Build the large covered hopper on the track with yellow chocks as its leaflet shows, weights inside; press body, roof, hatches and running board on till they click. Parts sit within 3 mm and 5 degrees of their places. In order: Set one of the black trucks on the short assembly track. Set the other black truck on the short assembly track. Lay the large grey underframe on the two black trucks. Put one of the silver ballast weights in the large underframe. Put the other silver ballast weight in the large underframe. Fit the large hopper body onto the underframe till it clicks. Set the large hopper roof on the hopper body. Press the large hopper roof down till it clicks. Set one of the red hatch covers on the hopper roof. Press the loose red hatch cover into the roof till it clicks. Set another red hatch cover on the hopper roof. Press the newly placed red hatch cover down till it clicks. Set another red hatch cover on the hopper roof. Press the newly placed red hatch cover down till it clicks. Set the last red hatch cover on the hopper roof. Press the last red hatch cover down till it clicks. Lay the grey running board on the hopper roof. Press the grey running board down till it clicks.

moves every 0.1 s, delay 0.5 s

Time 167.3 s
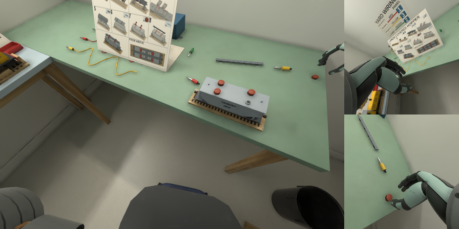C560 R635587348500600501482499598033t513517604i518562605m503563605e622550255 L416518308500600501503501400029t513482605i518440606m504440606e371517243

hold
hold
hold
hold
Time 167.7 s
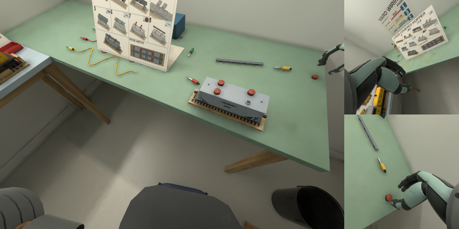C560 R635587348500600501482499598033t513517604i518562605m503563605e622550255 L404514307501600500503500400029t513482605i518440606m504440606e370517238

hold
L501498499
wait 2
L500499499
hold
R500499499
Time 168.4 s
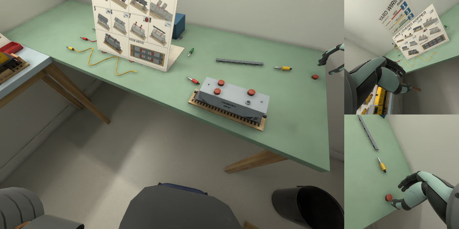C560 R635587348500600501482499598033t513517604i518562605m503563605e622550255 L403513307500600500503500400029t513482605i518440606m504440606e370517237

R500503499
R500507499
R500515498
R500520498
R500517499
R499510499
